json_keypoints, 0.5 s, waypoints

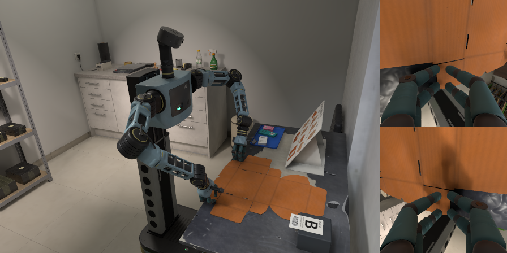R 360 -202 21, 0 51 -86, 0 -86 -51, 9, tips 19 -11 131, 19 14 132, -19 14 132, -19 -11 131. L 359 164 22, 1 -51 -86, 0 -86 51, 9, tips 19 11 131, 19 -14 132, -19 -14 132, -19 11 131. Base. Camera 829 -1134 856, -47 78 -41, 87 48 -7
{"right": {"points": [360.1, -262.3, 125.0, 360.1, -189.2, 28.8, 360.2, -214.0, 14.2], "thumb": [18.6, -11.1, 130.8], "index": [18.6, 13.9, 131.8], "middle": [-18.6, 14.0, 131.7], "ring": [-18.6, -10.9, 131.4]}, "left": {"points": [358.5, 224.5, 125.0, 359.3, 151.1, 29.0, 359.2, 176.1, 14.3], "thumb": [18.6, 10.9, 131.0], "index": [18.6, -14.3, 131.7], "middle": [-18.6, -14.2, 131.6], "ring": [-18.6, 10.6, 131.2]}, "base": [0.0, 0.0, 0.000]}

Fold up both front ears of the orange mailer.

{"right": {"points": [359.7, -229.3, 171.4, 359.4, -166.3, 68.8, 359.3, -184.7, 59.6], "thumb": [18.6, -11.3, 130.8], "index": [18.6, 9.6, 131.5], "middle": [-18.6, 9.8, 131.4], "ring": [-18.6, -11.1, 131.5]}, "left": {"points": [358.9, 191.0, 172.6, 359.7, 128.7, 69.6, 359.6, 146.6, 60.7], "thumb": [18.6, 10.6, 131.4], "index": [18.6, -7.7, 130.6], "middle": [-18.6, -7.9, 131.0], "ring": [-18.6, 10.8, 131.2]}, "base": [0.2, 0.0, 0.000]}
